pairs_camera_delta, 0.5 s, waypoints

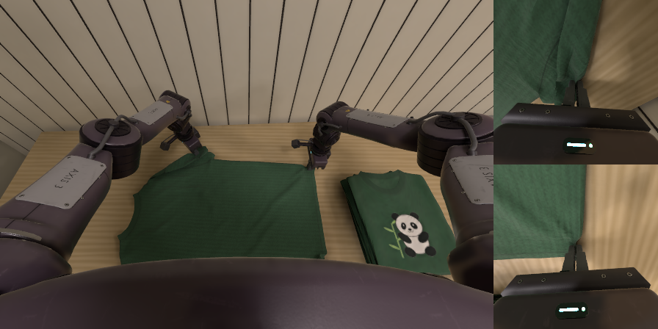R 257 9 840, 1 52 85, 0 -85 52, 2. L -218 -55 878, 7 46 88, -67 -63 39, 3. Base. Head 0 58. Camera 735, 0 -53 -85

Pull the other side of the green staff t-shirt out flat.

R: position x=+0 y=+5 z=-1 rotation rx=-0.1 ry=+0.0 rz=+0.0 grip=+1 | L: position x=+2 y=+4 z=-1 rotation rx=-0.1 ry=+0.1 rz=-0.2 grip=-1 | base forward=+0 left=+0 turn_left=+0.0 | head pan=-0.1 tilt=-0.1
